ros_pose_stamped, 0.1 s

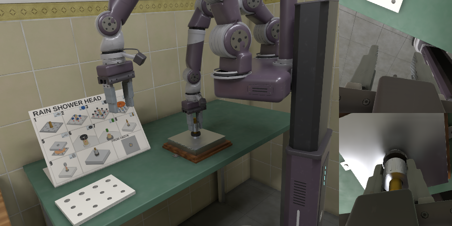R 283 88 94, 0 0 -100, -37 -93 0, 34. L 261 492 311, 0 -1 -100, -1 -100 1, 52. Base. Camera -315 974 510, 61 -73 -31, -79 -61 -10
right_pose: {position: {x: 0.2828, y: 0.0878, z: 0.0939}, orientation: {x: 0.982, y: -0.190, z: 0.002, w: 0.000}}
right_gripper: {position: 0.0343}
left_pose: {position: {x: 0.2610, y: 0.4922, z: 0.3112}, orientation: {x: 1.000, y: -0.004, z: 0.001, w: 0.006}}
left_gripper: {position: 0.0523}
base: {forward: 0.0000, left: 0.0000, turn_left: 0.000}

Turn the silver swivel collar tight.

right_pose: {position: {x: 0.2825, y: 0.0878, z: 0.0932}, orientation: {x: 0.904, y: -0.428, z: 0.000, w: -0.003}}
right_gripper: {position: 0.0244}
left_pose: {position: {x: 0.2611, y: 0.4921, z: 0.3112}, orientation: {x: 1.000, y: -0.004, z: 0.000, w: 0.005}}
base: {forward: 0.0002, left: 0.0000, turn_left: 0.000}
